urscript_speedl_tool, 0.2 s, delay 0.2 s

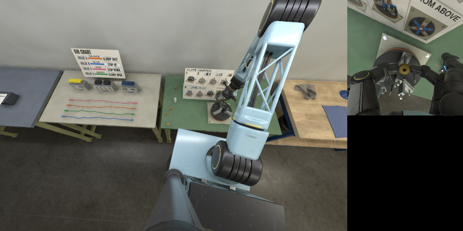R 444 949 538, -1 100 -1, 96 1 29, 22, tips 0 -25 158, 30 99 174, 0 20 160, -30 107 171. Camera 1072, 0 92 38, 100 0 0

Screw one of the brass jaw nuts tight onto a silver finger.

speedl(in_tool([0.011, 0.004, 0.006, -0.05, 0.03, 0.00]), a=5)
rq_move(244)
set_thumb([0.000, 0.000, 0.000])
set_index([0.000, 0.000, 0.000])
set_middle([0.000, 0.000, 0.000])
set_ring([0.000, 0.000, 0.000])
